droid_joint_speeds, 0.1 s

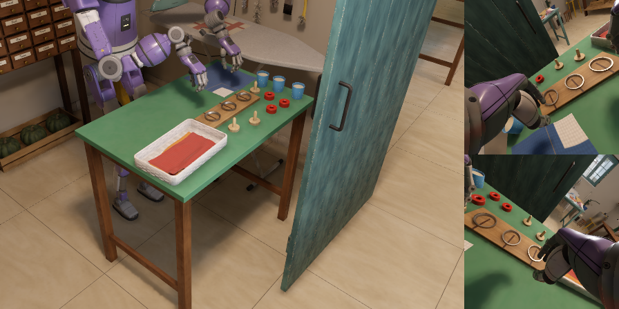R joints 41 7 -53 108 -4 -96 51, 428 40 928, 0 -1 -100, 100 2 0, 27, tips 15 26 124, 21 68 125, 4 68 125, -12 69 122. L joints 79 70 -94 123 29 -56 75, 423 253 930, 0 0 -100, -100 -2 0, 27, tips 15 -26 125, 21 -68 126, 4 -68 125, -13 -68 122. Torso joints 511. Base. Camera 1549 -1184 1853, -47 63 -61, 77 63 5

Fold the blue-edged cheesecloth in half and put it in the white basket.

[-0.07, -0.38, -0.29, -0.25, -0.31, -0.05, 0.21, 0.72, 0.000, 0.000, 0.000, 0.000, 0.000, 0.000, 0.000, 0.000, 0.000, 0.000, 0.000, 0.000, -0.17, 0.51, -0.04, 0.00, -0.08, 0.50, -0.16, 0.72, 0.000, 0.000, 0.000, 0.000, 0.000, 0.000, 0.000, 0.000, 0.000, 0.000, 0.000, 0.000, 0.000, 0.000, 0.000, 0.00]
